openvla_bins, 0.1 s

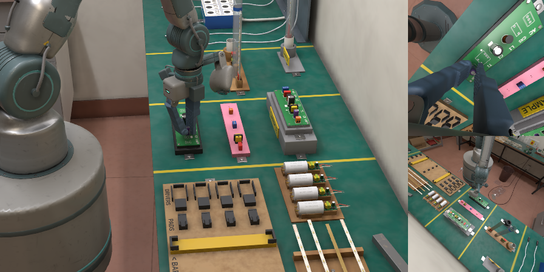R -37 -18 1676, 0 85 53, 81 -32 50, 11. Camera 1734, 0 -84 -54

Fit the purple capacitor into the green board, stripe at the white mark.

128 129 128 131 130 127 18
